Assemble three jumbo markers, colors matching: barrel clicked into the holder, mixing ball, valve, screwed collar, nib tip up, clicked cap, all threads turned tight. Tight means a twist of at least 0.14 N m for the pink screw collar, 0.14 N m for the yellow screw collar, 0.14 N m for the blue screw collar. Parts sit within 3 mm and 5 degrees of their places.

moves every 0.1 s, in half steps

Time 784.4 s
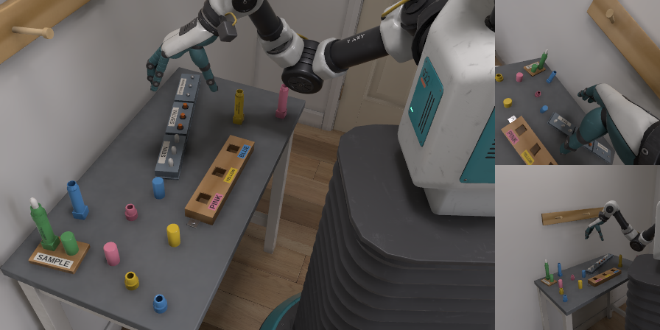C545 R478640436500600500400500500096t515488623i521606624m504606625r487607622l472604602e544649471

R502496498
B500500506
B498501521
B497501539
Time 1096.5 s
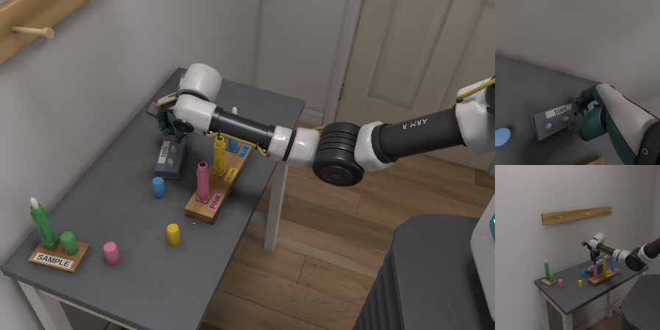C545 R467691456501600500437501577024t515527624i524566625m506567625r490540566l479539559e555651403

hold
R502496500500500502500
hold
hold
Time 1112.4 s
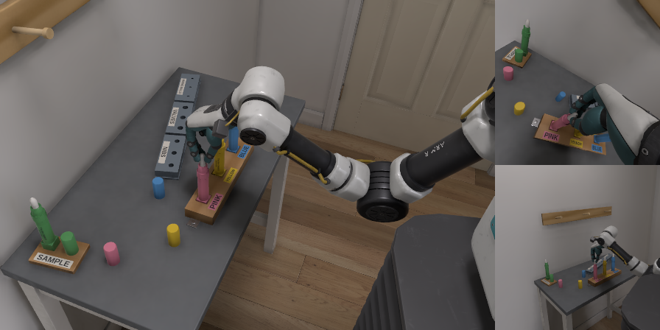C545 R488671419495600497414497550003t515536625i525555626m507555625r490542559l478541554e577668395

R502500498
hold
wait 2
R502500498t503508498i498493497
R502504498
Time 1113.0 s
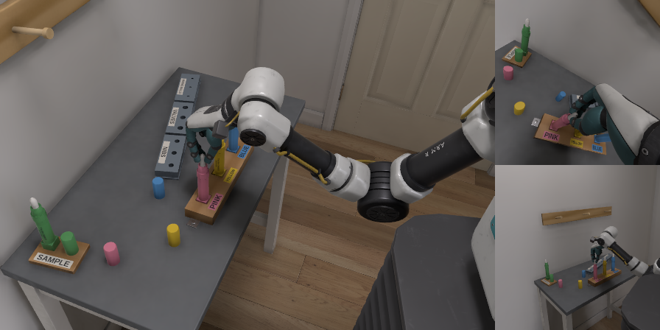C545 R488671419495600497414497550003t515536625i525555626m507555625r490542559l478541554e578668395

R502506498
R502504498
hold
hold
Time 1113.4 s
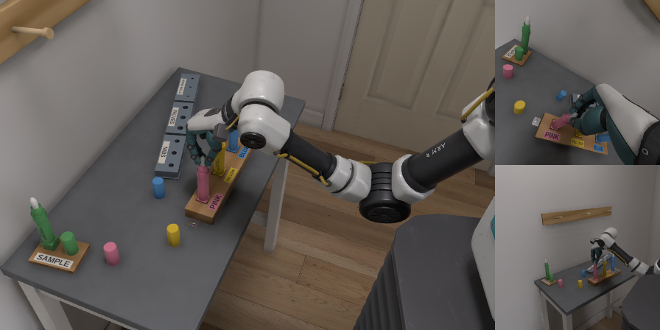C545 R489673419495600497414497550003t515536625i525555626m507554625r490542559l478541554e578668395

hold
Rt501504499i499497499m500499499
Rt500499500i500499500m500499500
Rt500498500i500502500m500502500
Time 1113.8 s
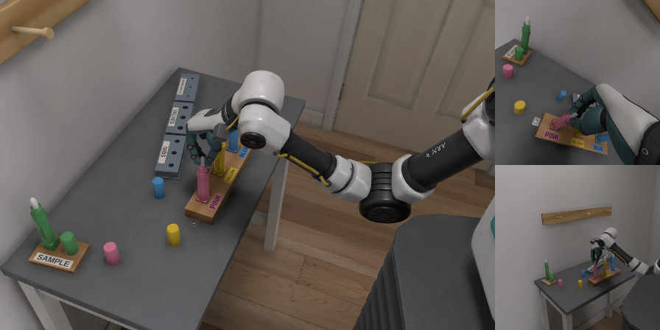C545 R489673419495600497414497550004t515535625i525555626m507555625r490542559l478541554e578668395

Rt500496500i500504500m500505500
Rt500491499i500512499m500512500r500499502l500500501
Rt500484499i499519499m500518500r500500502l501498503
Rt500488499i499515499r500500503l501499504
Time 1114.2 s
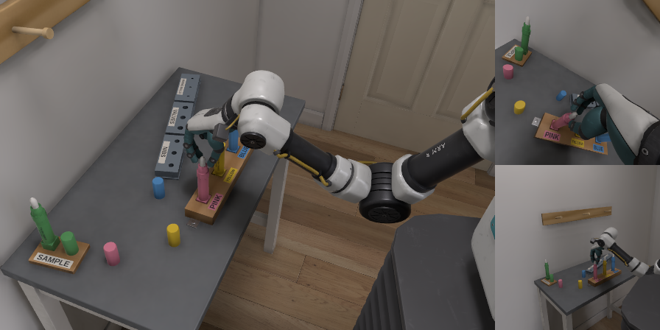C545 R489673419495600497414497550024t515527624i525566625m507566625r490541561l478540555e578668395

Rt500493500i499508500r500500503l501499504
Rl500500502
Rr500500502l500500502
Rr500500502
hold
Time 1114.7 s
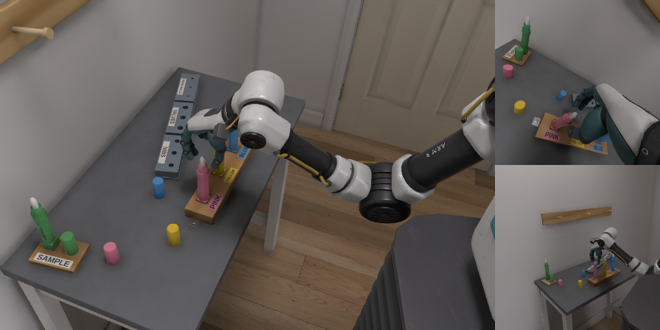C545 R489673419495600497414497550040t515519624i524574625m507574625r490542565l479539559e578668395

R502490498r500499501
R502476498
R500462496r500499501
R497458494500498500500
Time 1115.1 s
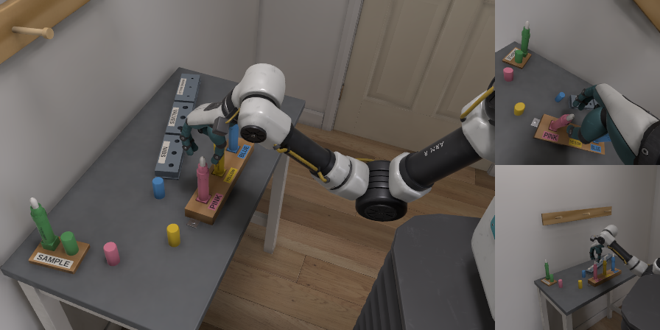C545 R488668419495600497414497550040t515519624i524574625m507574625r490540566l479540560e577667395

R489466487500494500500
R476480474502488500500
R456498458502482500500
R441516443502478498500
